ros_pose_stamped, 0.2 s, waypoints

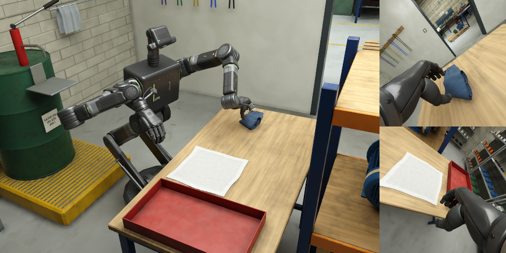R 411 -326 161, 0 0 -100, 100 0 0, 45, tips 15 17 124, 21 76 125, 4 77 125, -12 76 122, -28 79 109. L 516 217 89, -7 37 -92, 19 -91 -38, 55, tips 15 -12 124, 21 -82 126, 4 -81 125, -13 -82 122, -27 -84 109. Base. Camera 1431 -1144 953, -61 62 -50, 73 68 -5
right_pose: {position: {x: 0.4109, y: -0.3262, z: 0.1613}, orientation: {x: -0.707, y: -0.707, z: -0.001, w: 0.002}}
right_gripper: {position: 0.0447}
right_thumb: {thumb_x: 0.0148, thumb_y: 0.0170, thumb_z: 0.1243}
right_index: {index_x: 0.0210, index_y: 0.0762, index_z: 0.1250}
right_middle: {middle_x: 0.0037, middle_y: 0.0771, middle_z: 0.1248}
right_ring: {ring_x: -0.0125, ring_y: 0.0764, ring_z: 0.1219}
right_little: {little_x: -0.0275, little_y: 0.0787, little_z: 0.1093}
left_pose: {position: {x: 0.5164, y: 0.2166, z: 0.0894}, orientation: {x: -0.976, y: -0.100, z: 0.017, w: 0.193}}
left_gripper: {position: 0.0550}
left_thumb: {thumb_x: 0.0148, thumb_y: -0.0116, thumb_z: 0.1242}
left_index: {index_x: 0.0209, index_y: -0.0819, index_z: 0.1255}
left_middle: {middle_x: 0.0037, middle_y: -0.0814, middle_z: 0.1253}
left_ring: {ring_x: -0.0127, ring_y: -0.0821, ring_z: 0.1215}
left_little: {little_x: -0.0275, little_y: -0.0843, little_z: 0.1091}
base: {forward: 0.0000, left: 0.0000, turn_left: 0.000}

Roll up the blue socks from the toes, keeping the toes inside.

right_pose: {position: {x: 0.4108, y: -0.3241, z: 0.1625}, orientation: {x: -0.707, y: -0.707, z: -0.002, w: 0.001}}
right_gripper: {position: 0.0448}
right_thumb: {thumb_x: 0.0147, thumb_y: 0.0171, thumb_z: 0.1243}
right_index: {index_x: 0.0211, index_y: 0.0754, index_z: 0.1250}
right_middle: {middle_x: 0.0037, middle_y: 0.0770, middle_z: 0.1248}
right_ring: {ring_x: -0.0125, ring_y: 0.0765, ring_z: 0.1219}
right_little: {little_x: -0.0275, little_y: 0.0789, little_z: 0.1093}
left_pose: {position: {x: 0.5164, y: 0.2187, z: 0.0893}, orientation: {x: -0.977, y: -0.099, z: 0.018, w: 0.190}}
left_gripper: {position: 0.0552}
left_thumb: {thumb_x: 0.0149, thumb_y: -0.0118, thumb_z: 0.1242}
left_index: {index_x: 0.0208, index_y: -0.0821, index_z: 0.1255}
left_middle: {middle_x: 0.0037, middle_y: -0.0815, middle_z: 0.1252}
left_ring: {ring_x: -0.0127, ring_y: -0.0823, ring_z: 0.1216}
left_little: {little_x: -0.0274, little_y: -0.0843, little_z: 0.1091}
base: {forward: 0.0001, left: 0.0000, turn_left: 0.000}
